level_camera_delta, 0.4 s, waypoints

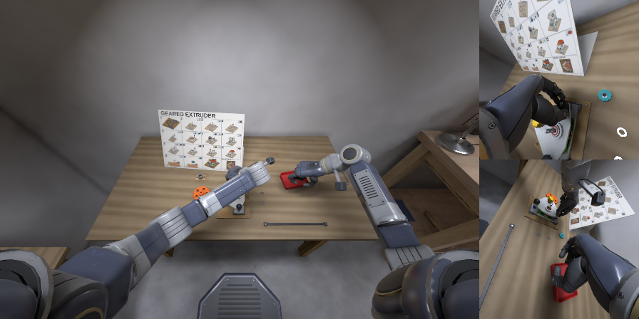R 250 607 369, 0 100 0, -94 0 34, 10, tips 17 29 107, 18 65 108, 6 43 74, -10 40 66, -21 39 60. L -4 663 414, 0 100 -1, 66 0 -76, 19, tips 16 -28 124, 24 -62 126, 6 -61 125, -9 -40 66, -22 -39 59. Base. Head 0 50. Camera 734, 0 77 64, 100 0 0

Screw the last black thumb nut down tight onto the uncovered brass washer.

R500499499t500500500i500501500m500500499r500500500l501500500 L499500501500599500483t500488497i499508497m500505498r499500495l501500497 B500500500 E502500
